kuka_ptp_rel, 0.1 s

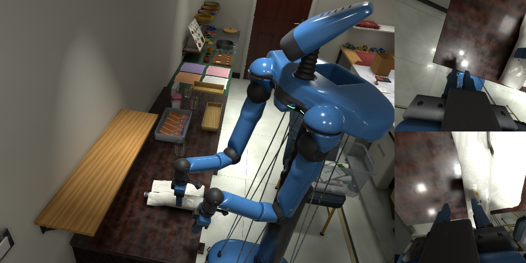R joints -17 11 98 0 -109 43, 479 -92 107, 0 -1 -100, -44 -90 1, 52. L joints -12 0 116 4 -101 -4, 463 114 141, 24 -13 -96, -31 -95 5, 17. Torso joints 839. Base. Camera 789 891 1247, -29 -77 -57, -95 30 7

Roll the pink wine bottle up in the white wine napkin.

R: PTP_REL {A1 -0.03, A2 -0.06, A3 -0.39, A4 -0.01, A5 0.45, A6 0.02}
